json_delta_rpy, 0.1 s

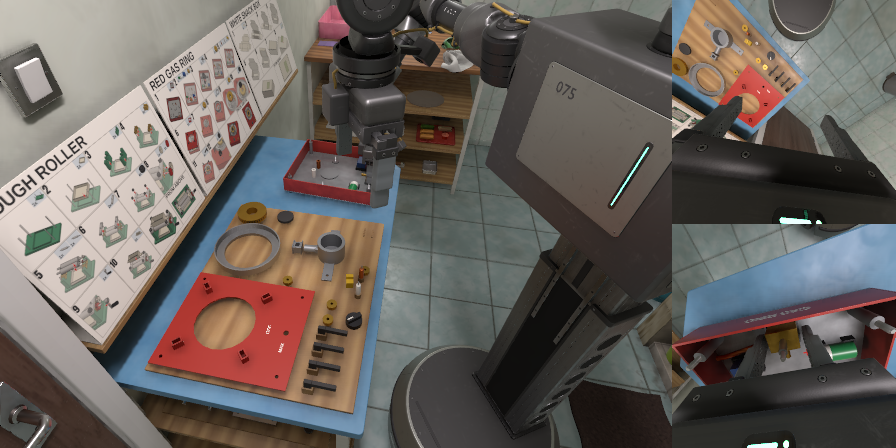R 175 -590 39, 0 0 -100, 57 82 0, 50. L 454 -48 487, 0 0 -100, 0 100 0, 110. Base. Camera 621 331 779, -24 -69 -69, -94 33 0

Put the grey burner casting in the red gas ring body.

{"right": {"position": {"x": 0.1, "y": -0.1, "z": 3.6}}}
